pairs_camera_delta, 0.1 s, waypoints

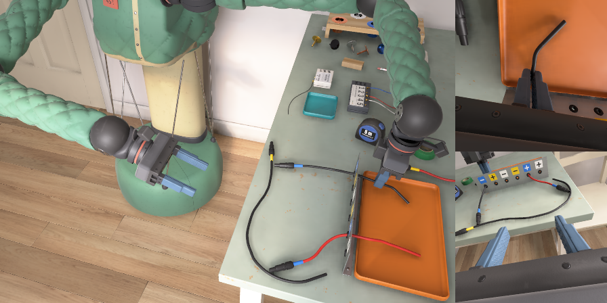R -69 58 899, 89 45 5, -29 66 -69, 70. L 368 71 980, -11 69 72, -38 64 -67, 5. Camera 761, -1 -73 -69

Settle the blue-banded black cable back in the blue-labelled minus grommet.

R: position x=+0 y=+0 z=+0 rotation rx=+0.1 ry=+0.0 rz=-0.1 | L: position x=+0 y=-1 z=-1 rotation rx=+0.7 ry=-1.4 rz=+1.5 grip=-5
